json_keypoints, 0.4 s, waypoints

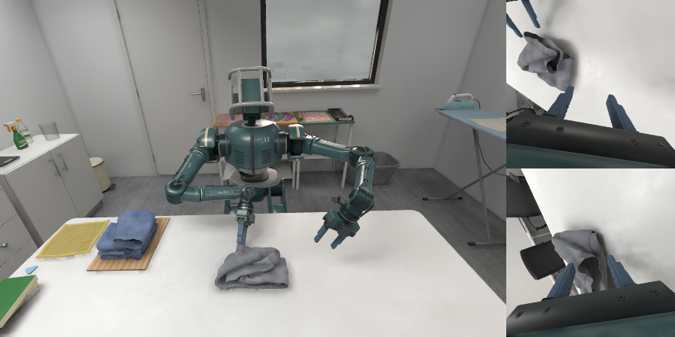R 440 -55 61, 75 -13 -65, -64 12 -76, 59. L 535 260 139, -1 -46 -89, 0 89 -46, 61. Base. Camera 1217 28 803, -89 -2 -46, -1 100 -4
{"right": {"points": [350.6, -38.9, 139.7, 465.4, -59.4, 91.3, 415.0, -49.8, 31.6]}, "left": {"points": [536.6, 315.4, 245.3, 535.1, 295.5, 120.3, 535.4, 224.0, 157.7]}, "base": [0.0, 0.0, 0.000]}

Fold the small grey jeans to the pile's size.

{"right": {"points": [369.2, -40.4, 131.4, 480.9, -59.1, 78.4, 435.1, -51.2, 25.7]}, "left": {"points": [537.3, 314.4, 246.2, 535.5, 295.5, 121.0, 535.9, 223.7, 157.8]}, "base": [0.0, -0.2, 0.000]}
